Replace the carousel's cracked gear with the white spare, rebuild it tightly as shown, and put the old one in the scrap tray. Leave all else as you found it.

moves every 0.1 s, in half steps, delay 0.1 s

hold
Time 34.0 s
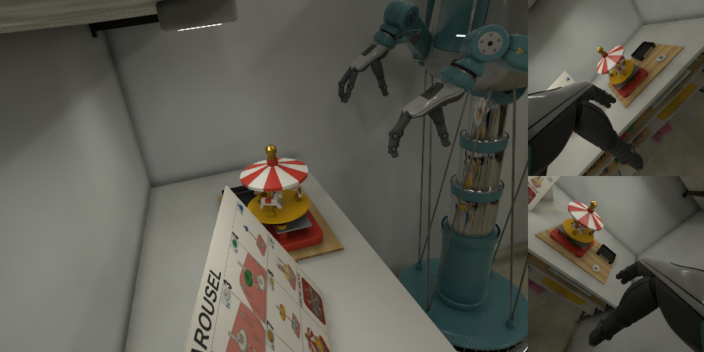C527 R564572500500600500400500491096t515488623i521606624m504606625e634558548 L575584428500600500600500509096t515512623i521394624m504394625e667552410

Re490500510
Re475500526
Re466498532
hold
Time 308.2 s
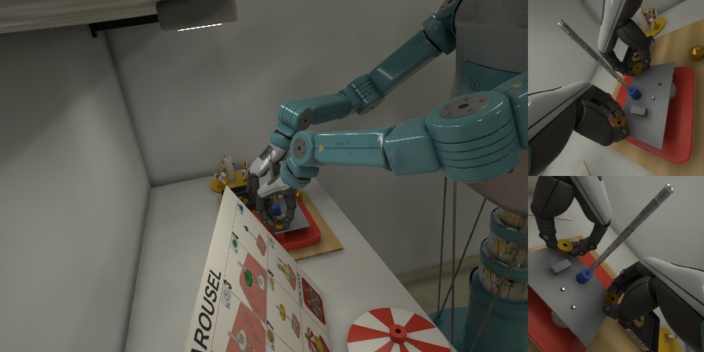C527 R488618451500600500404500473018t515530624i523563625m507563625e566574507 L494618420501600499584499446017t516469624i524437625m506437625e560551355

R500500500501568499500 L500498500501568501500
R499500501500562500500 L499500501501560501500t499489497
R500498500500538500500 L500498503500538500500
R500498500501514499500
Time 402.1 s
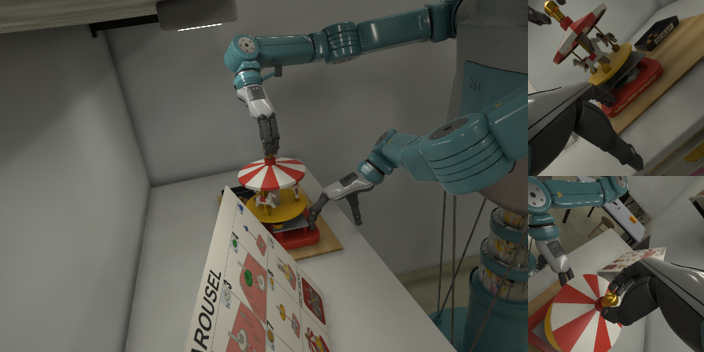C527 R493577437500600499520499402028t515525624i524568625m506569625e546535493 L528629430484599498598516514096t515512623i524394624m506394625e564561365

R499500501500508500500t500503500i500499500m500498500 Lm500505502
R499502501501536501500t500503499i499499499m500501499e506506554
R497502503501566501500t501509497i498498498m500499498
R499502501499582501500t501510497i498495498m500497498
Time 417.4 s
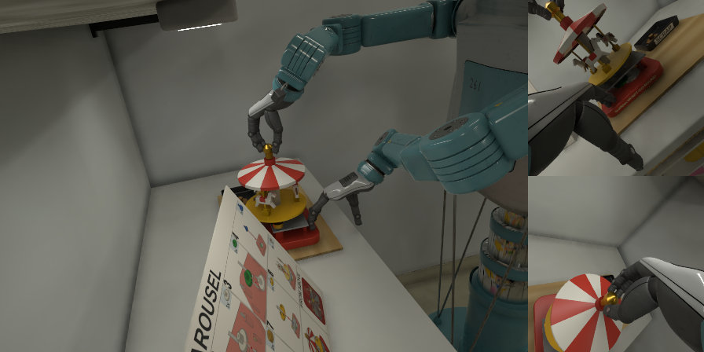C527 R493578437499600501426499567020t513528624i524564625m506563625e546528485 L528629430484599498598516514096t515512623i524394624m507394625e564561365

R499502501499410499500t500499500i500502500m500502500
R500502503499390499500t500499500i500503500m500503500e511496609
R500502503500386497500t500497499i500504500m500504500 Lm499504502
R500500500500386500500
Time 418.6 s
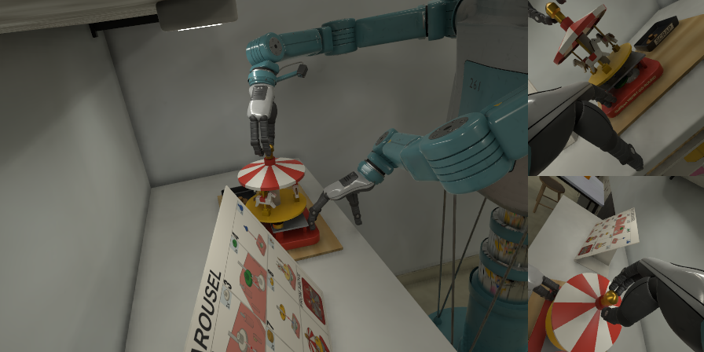C527 R493578438500600500467500406032t514523624i523570625m506570625e550532510 L528629430484599498598517514096t515512623i524394624m506394626e564561365

R500500497500420500500
R501502499500448500500
hold
R499500501
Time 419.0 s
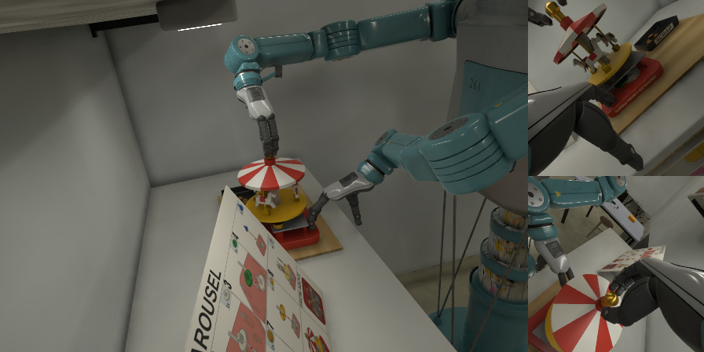C527 R493578437501600499520499402032t515523624i523570625m506570625e546533494 L528629430484599498598516514096t515512623i524394624m507394625e564561365

hold
Rt500502500i500499500m500498500 Lm500504501
Rt500507500i500494500m500492500
Rt500511500i500490500m500488500
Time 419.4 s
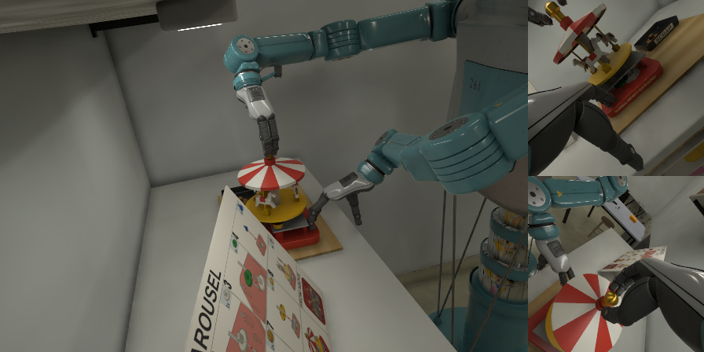C527 R493578437501600499520499402031t515524624i523570625m506570625e546533493 L528629430484599498598516514096t515512623i524394624m506394625e564561365

Rt500510500i500490500m500489500
R497500500500508500500t501500500i500500501m500500499
R497502503500536500500t501504498i499501499m500499498
R497502503501566501500t501510497i499499498m499497497
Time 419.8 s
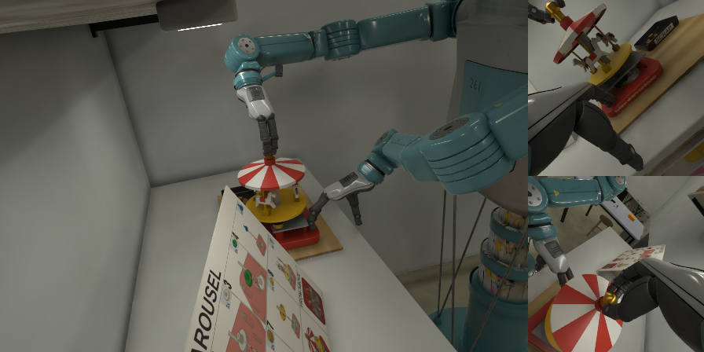C527 R493577437500600500518499402020t515528625i524564626m507563627e546533494 L528629430484599498598516514096t515512623i524394624m507394625e564561365

R501500501500582500500t501511497i499496498m500495498 Lm499504502
R501500499499586501500i499493498m500494498e519484578
R501500499497588500500
R501500499497588500500
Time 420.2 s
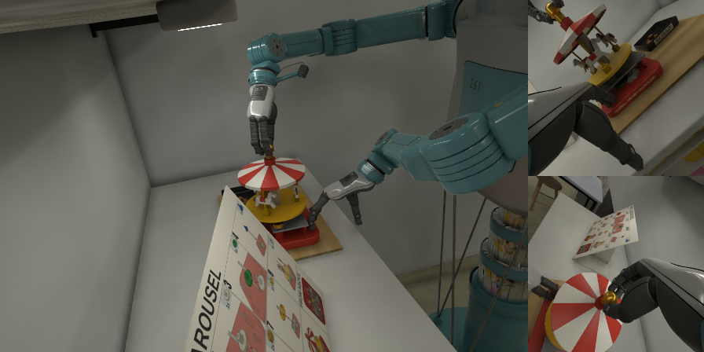C527 R492578438499600501457500410019t515530624i524565625m507563625e550533510 L528629430484599498598517514096t515512623i524394624m506393626e564561365

R500500497497588500500e504486513
R500500497499590499500 Lm500504501
R499500499500598500500
R499500499500606500500 Lm501504500
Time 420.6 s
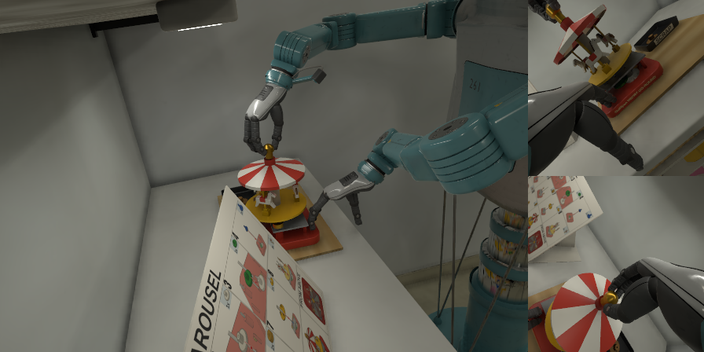C527 R493578438500600500411500454019t514530624i524565625m507562625e550529514 L528629430484599497598517514096t515512623i524394624m506394626e564561365

R497500497500610500500
R497500497500614500500t503511497e482494407
R499500499501616501500
R499498499501608501500 Lm500504501
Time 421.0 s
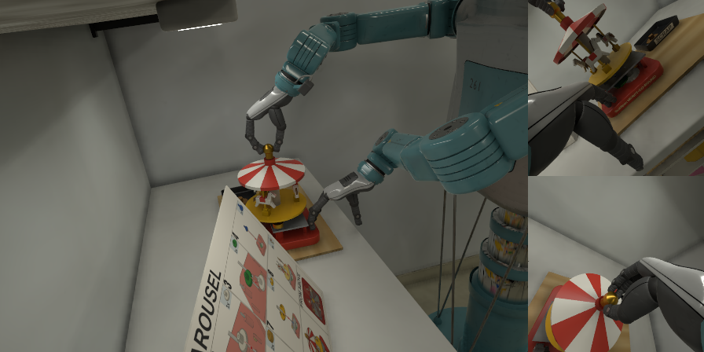C527 R493578437500600499405500532019t513529624i523563625m507562625e547528500 L528629430484599497598516514096t515512623i524394624m507394625e564561365

R499500499503570500500t504512497i500497499m499497499
R499500499501528499500
hold
hold
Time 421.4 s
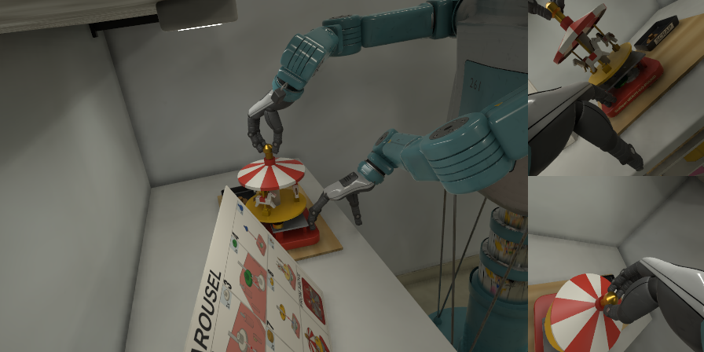C527 R493578437499600500426499567019t513529624i524563625m506562625e546529485 L528629430484599497598516514096t515512623i524394624m507393625e564561365

R500500500500500500500
hold
R497500500 Lm499505501
Rt505512497i499496499
Rt503507498i499498499m500498499
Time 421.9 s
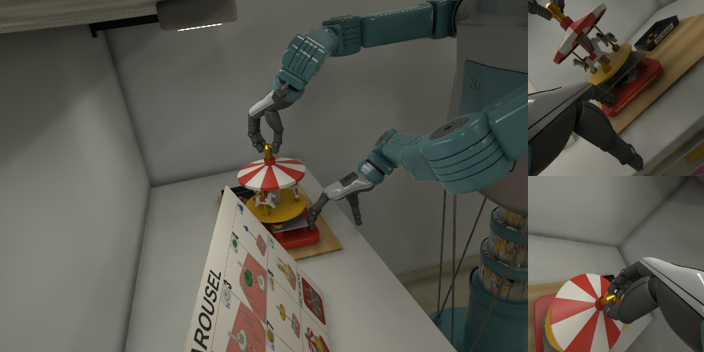C527 R493578437498600500426499567019t513529624i524564625m506562625e546529485 L528629430484599498598516514096t515512623i524394624m507393625e564561365

Rt501501500i500499500m500499500
R496500501500482497500t500499500i500501500m500501500
R497500500500440497500t500499500i500502500m500502500
R497500500501404499500t500499500i500503500m500503500
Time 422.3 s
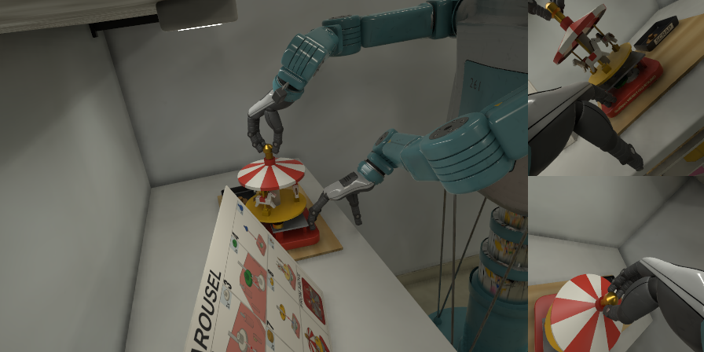C527 R493578437499600500425499566021t513528624i524564625m506562625e546529487 L528629430484599498598516514096t515512623i524394624m506393625e564561365

R500502503501388499500t500499500i500503500m500503500e511496600
R501502501500386497500t500497499i500503500m500504500
R501502501500388497500i500501500 Lm500505501
R500502503499392499500t500499500i500501500m500504500e519500563
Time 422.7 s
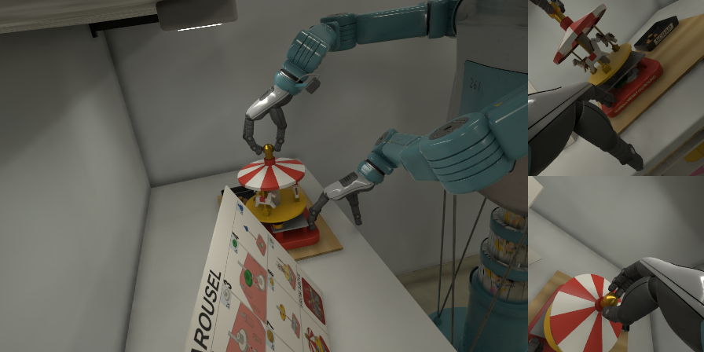C527 R492578437499600501400499494027t513525624i524567625m506566625e548529506 L528629430484599498598516514096t515512623i524394624m506394625e564561365

R499500501499400499500t501500500i500501500
R497498500499406499500t501500501i500502501
R497500500499410499500m501501500
R499500501499412499500t501500500
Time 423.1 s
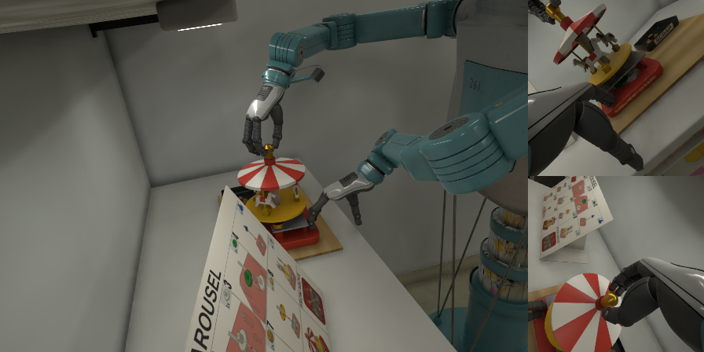C527 R493578437499600501425500434031t514524624i524569625m506570625e551530514 L528629430484599498598516514096t515512623i524394624m506394625e564561365

R499500501499414499500t501500500
R499500499500414500500
R499500499500416500500
R500502500500428500500
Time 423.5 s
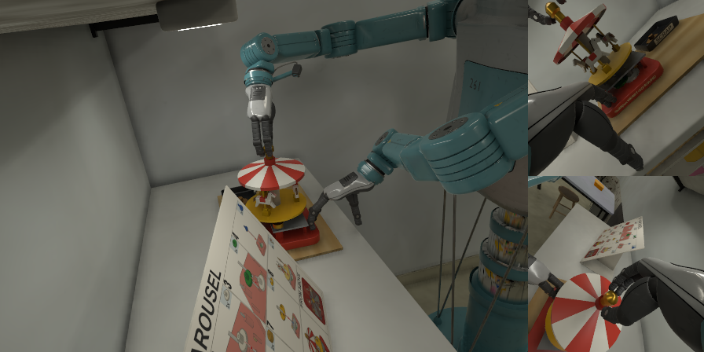C527 R492578438500600500486500401032t515523624i524570626m507570625e548534505 L528629430484599497598516514096t515512623i524394624m506394625e564561365

R500500500499458501500
R500500500
hold
hold
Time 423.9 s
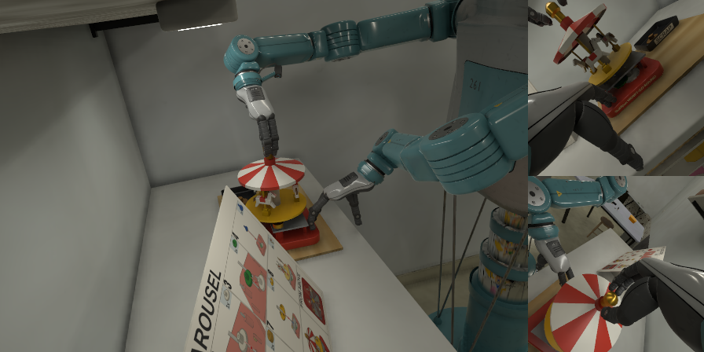C527 R493578437500600499520499402032t515523624i524570626m507570625e546533493 L528629430484599498598516514096t515512623i524394624m506394625e564561365

Rt500504500i500495500m500496500
Rt500509500i500490500m500491500
Rt500512500i500488500m500488500 Lm500504502
R500500500500508500500t500508500i500498499m500493500
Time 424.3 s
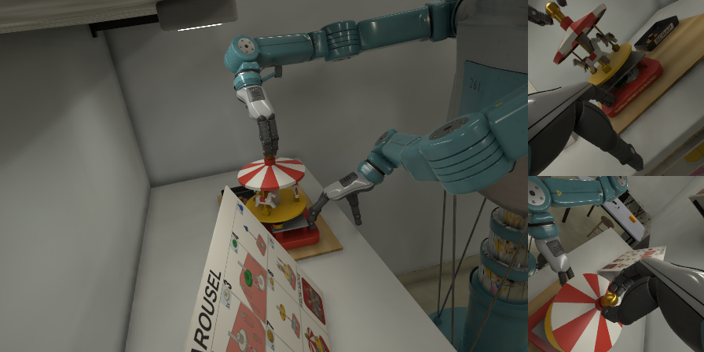C527 R492578437500600499520499402025t515527624i524566626m507567625e546533493 L528629430484599498598516514096t515512623i524394624m506394625e564561365

R499502501501536499500t501502499i499498498m500501499e506500551
R497502503501566499500t501507497i499496498m499500498
R499502501500582500500t502510496i499494498m499497497
R500500500499586501500
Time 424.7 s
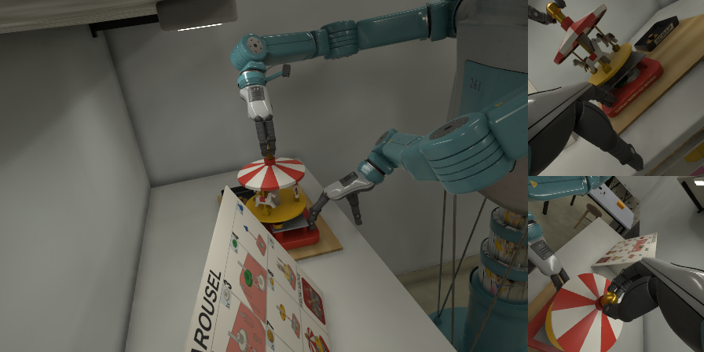C527 R492578437500600500495500400020t515529624i524565625m507565625e548533502 L528629430484599498598517514096t515512623i524394624m507394626e564561365

R500500500499586501500t502510497i498491498m500494498 Lm500504500
R500500500497586500500m500495499
R499500499497586500500
R499500499500588500500i499492498
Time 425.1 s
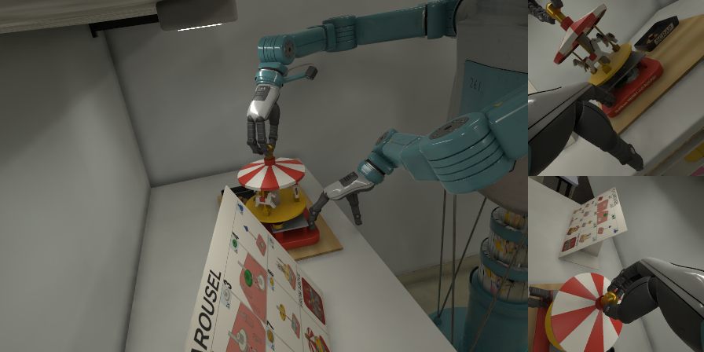C527 R493578437500600500438500422019t515530624i524564626m506563625e551530514 L528629430484599498598517514096t515512623i524394624m507394625e564561365

R499500499500594500500
R499500499500604500500
R499500499499610501500e481490428
R499500499500614500500
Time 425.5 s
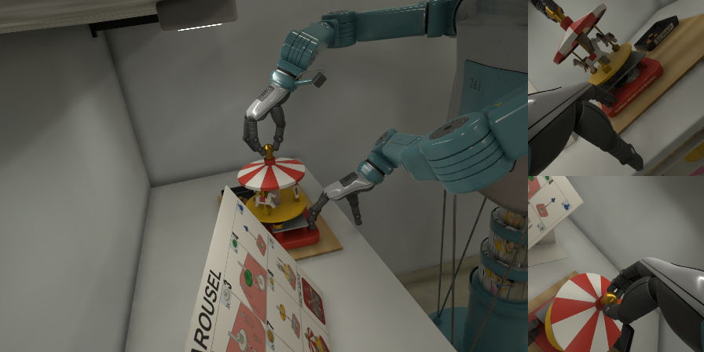C527 R493578437500600500402500479019t515529624i524563626m506562625e549527509 L528629430484599497598516514096t515512623i524394624m506394625e564561365

R497500500500616500500
R499500499501610501500
R499500499503574500500
Lm499505501
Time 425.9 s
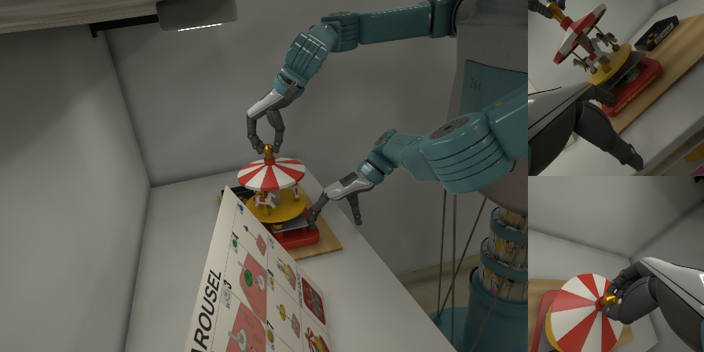C527 R493578437499600500418499557019t514528624i524562625m506562625e546528489 L528629430484599497598516514096t515512623i524394624m507393625e564561365

R500500500500506500500
Re500492500
Rt504513497i499495498m500498499
hold
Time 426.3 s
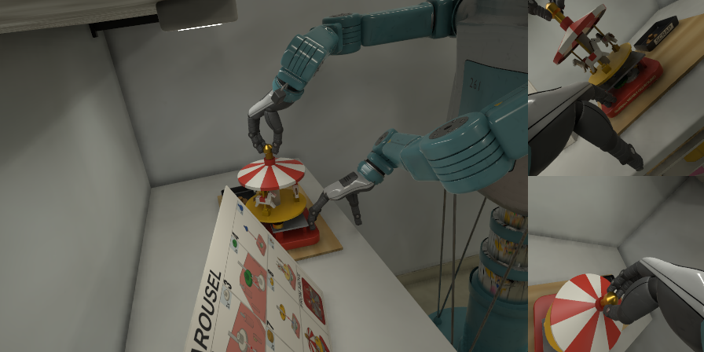C527 R493578437499600501426499567019t513528624i524562625m506562625e546527485 L528629430484599498598516514096t515512623i524394624m506394625e564561365

R497500500t503510498i499496499
Rt501504500i499498500m500499500
R497500500499494499500t500499500i500499500m500499500
R497500500499458499500t500499500i500501500m500501500
R497500500501414499500t500498500i500502500m500502500
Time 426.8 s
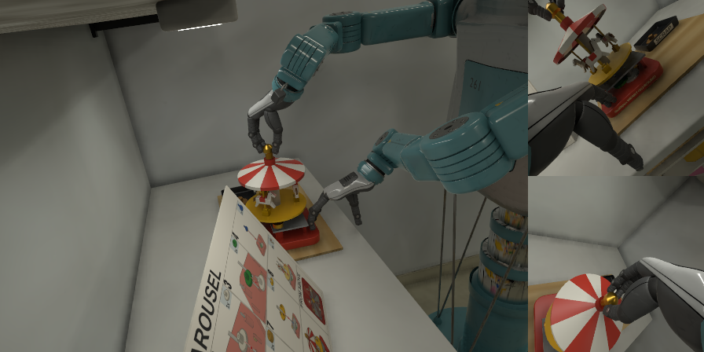C527 R493578437499600500425499566020t513527624i524563626m506563625e546527486 L528629430484599498598516514096t515512623i524394624m506394625e564561365

R499502501500392500500t500498500i500503500m500503500e508494600
R501502501500386500500t500496500i500506500m500506500
R501502501499386499500t501496500i500506500
R501500501499390499500t501498500m500504500e519506569
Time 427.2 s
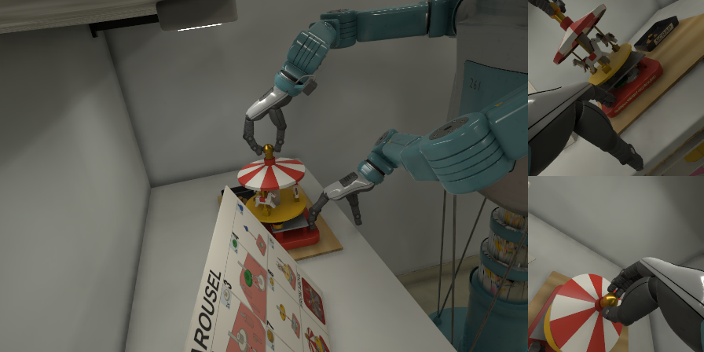C527 R492578437499600501400499502027t513524624i524566626m506566625e548526504 L528629430484599498598517514096t515512623i524394624m506394625e564561365

R500500500499398499500t501501500e515498545 Lm500504501
R499498499499408499500
R497500500497414500500t501501500
R499502501499416499500
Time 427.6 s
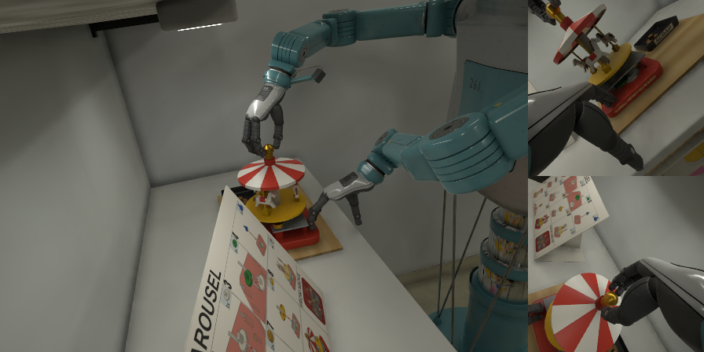C527 R493578437500600501426500433032t514523624i524570626m506570625e551527514 L528629430484599498598516514096t515512623i524394624m506394625e564561365

R499500501500416500500
R499500499500416500500
R499502499500416500500
R499502499500416500500
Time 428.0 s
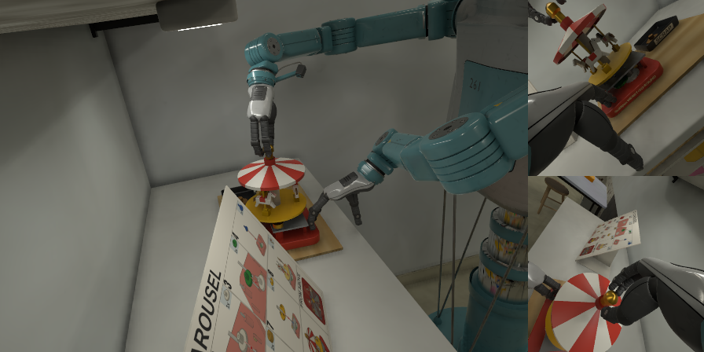C527 R492578438500600500470500405032t515523624i524570626m506570625e549533508 L528629430484599498598516514096t515512623i524394624m506394625e564561365

R501500499500438500500
R501500499500472500500
hold
R499500501
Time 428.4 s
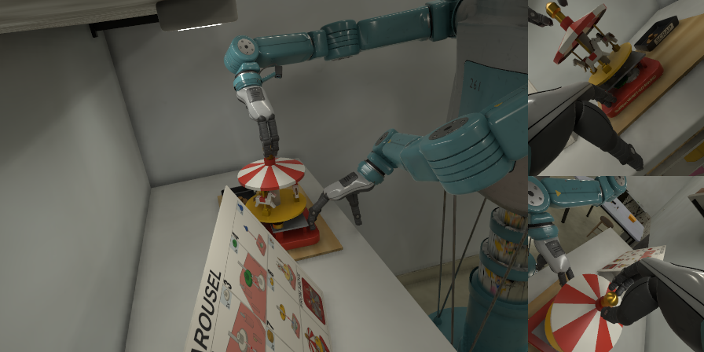C527 R493578437501600499520499402032t515523624i524570626m506570625e546533493 L528629430484599498598516514096t515512623i524394624m507394625e564561365

R499500499501500501500t500501500i500498500
Rt500506500i500493500m500494500
Rt500512500i500488500m500489500
Rt500512500i500489500m500488500
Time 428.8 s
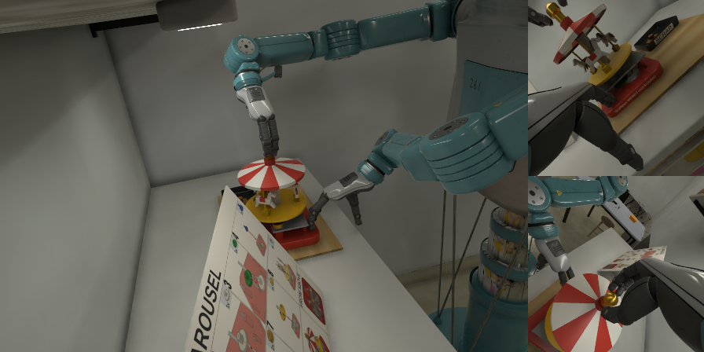C527 R493578437500600499520499402029t515525624i524568626m506569625e546533493 L528629430484599498598516514096t515512623i524394624m506394625e564561365

R499500501500502500500t500499500i499498500m500495500
R499502501500524500500t501504498i499496498m500499498
R497504503500556500500t501510496i498495497m500498497 Lm500505501
R499502504500578500500t501515496i499493498m500496498
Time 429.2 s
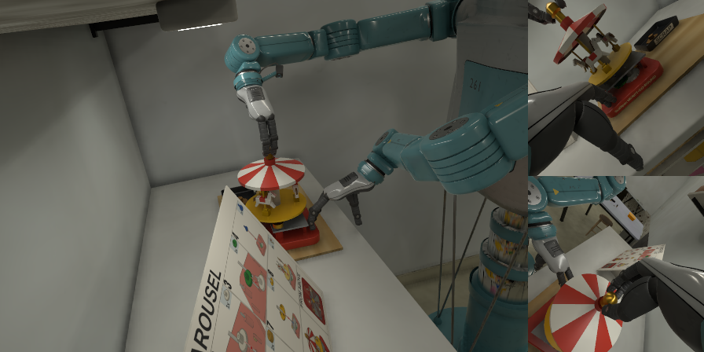C527 R492578437500600500514500401021t515527625i524563626m506562626e547533496 L528629430484599498598516514096t515512623i524394624m507394625e564561365

R500500503500586500500t501513497e518488579
R500500500499588501500i498491498m500495498
R500500500497588500500
R500500500497586500500
